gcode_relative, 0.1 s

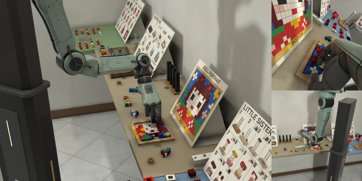R 378 -287 30, 1 -4 -100, -71 -71 2, 14, tips 23 33 129, 24 78 130, 8 54 76, -14 51 68. Base. Camera -1015 -1132 940, 75 51 -43, 54 -84 -5

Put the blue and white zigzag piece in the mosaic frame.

G91 G1 X-0.3 Y-0.2 Z-1.3 A0.0 B0.0 C0.0 S0.0
